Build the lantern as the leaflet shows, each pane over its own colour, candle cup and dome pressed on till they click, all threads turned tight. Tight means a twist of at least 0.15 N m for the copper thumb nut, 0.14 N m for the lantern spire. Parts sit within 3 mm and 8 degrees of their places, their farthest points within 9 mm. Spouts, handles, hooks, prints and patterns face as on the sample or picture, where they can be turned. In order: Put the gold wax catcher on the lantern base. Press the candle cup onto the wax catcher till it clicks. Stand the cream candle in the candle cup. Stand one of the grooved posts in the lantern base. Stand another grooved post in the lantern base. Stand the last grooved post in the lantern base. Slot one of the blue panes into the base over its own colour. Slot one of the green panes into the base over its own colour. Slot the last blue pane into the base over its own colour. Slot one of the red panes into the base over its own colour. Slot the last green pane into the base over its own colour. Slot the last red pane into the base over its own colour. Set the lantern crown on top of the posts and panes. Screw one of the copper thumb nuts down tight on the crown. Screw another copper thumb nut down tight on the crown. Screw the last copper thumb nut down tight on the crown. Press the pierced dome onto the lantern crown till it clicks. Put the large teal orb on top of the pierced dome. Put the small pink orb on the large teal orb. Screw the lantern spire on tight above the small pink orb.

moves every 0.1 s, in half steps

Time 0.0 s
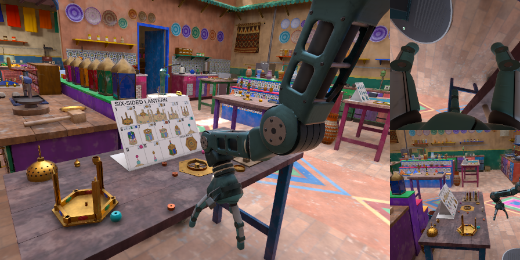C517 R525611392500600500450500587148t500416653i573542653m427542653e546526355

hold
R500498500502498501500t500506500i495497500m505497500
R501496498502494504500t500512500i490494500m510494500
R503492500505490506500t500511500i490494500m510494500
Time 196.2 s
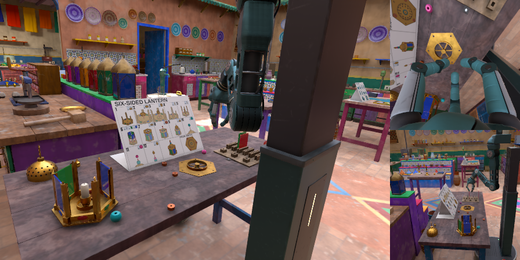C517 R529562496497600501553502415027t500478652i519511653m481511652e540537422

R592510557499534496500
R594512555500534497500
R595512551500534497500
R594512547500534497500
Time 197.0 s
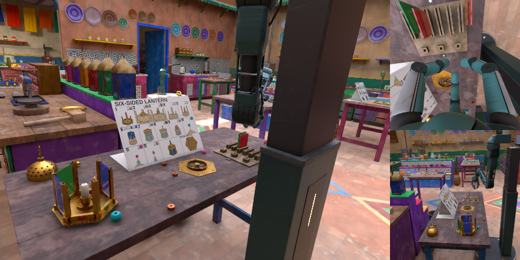C517 R570567515499600500505500400027t500478652i519511653m481511652e545537442

R600512533500536497500
R602512532500536497500
R591518528500534500500
R573526523501530499500
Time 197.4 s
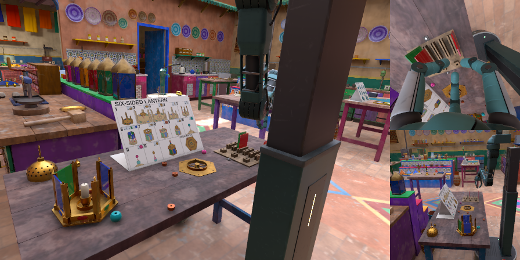C517 R590571522499600500479499402027t500478652i519511653m481511652e552534451

R545532513500522497500
R518532505500512497500
R501522501
R497512500
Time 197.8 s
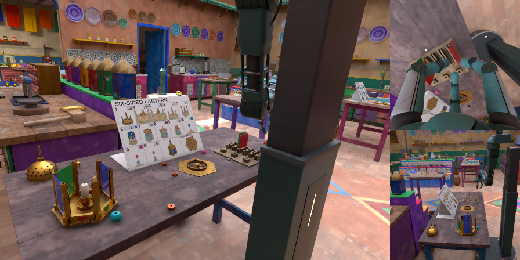C517 R594576523500600500471500404027t500478652i519511653m481511652e554533452

hold
R500500500
hold
R500506500
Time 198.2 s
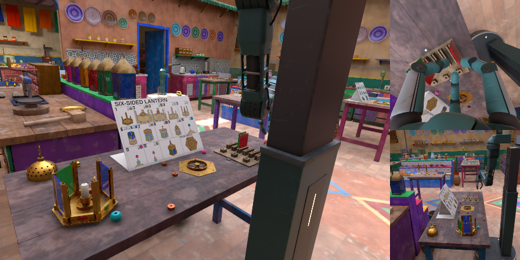C517 R594577523500600500471500404027t500478652i519511653m481511652e554534452

R497516500500502500500
R496526498
R497530500500502500500
R499532499
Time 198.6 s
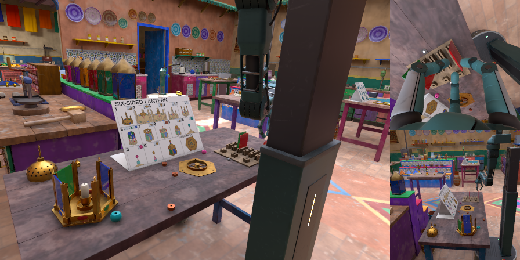C517 R594582523500600500470500405027t500478652i519511653m481511652e553534451

R500532500
R500528500
R500524500
R499518499
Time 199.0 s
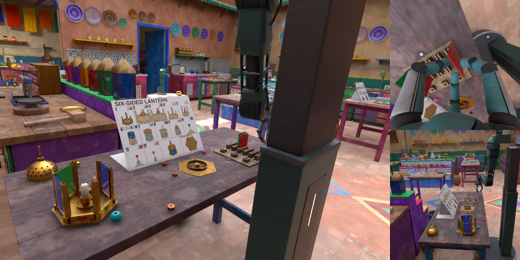C517 R594588523500600500470500405027t500478652i519511653m481511652e553534451

hold
hold
hold
Rt500504500i495497500m504498500
hold
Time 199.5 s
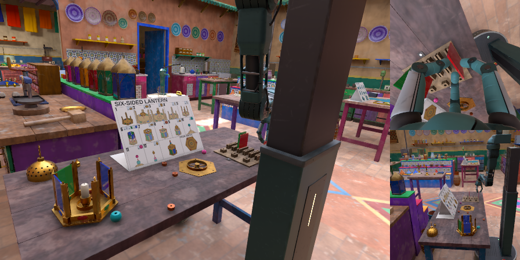C517 R594588523500600500470500405023t500480652i517510653m483510653e552534451

Rt500504500i495497500m504497500
Rt500504500i495497499m505497500
Rt500504500i495497500
Rt500504500i495497500m505497500
